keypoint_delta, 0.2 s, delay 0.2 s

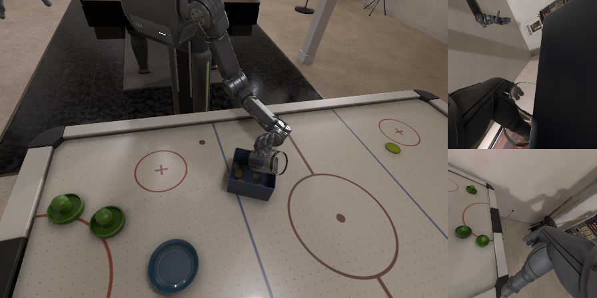R -414 191 539, 0 100 0, -50 0 -87, 81, tips 13 -10 103, 18 89 104, 3 90 105, -11 90 102, -24 88 86. L 174 516 418, -5 5 -100, 72 70 0, 70, tips 13 4 105, 17 -79 105, 4 -78 105, -10 -76 102, -23 -73 92. Camera 666, 6 75 66, 100 -9 0

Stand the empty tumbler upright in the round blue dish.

R500500500500500500500500501 L492476493487522510523532494t498465500i499522499m500514498r500503500l500500500
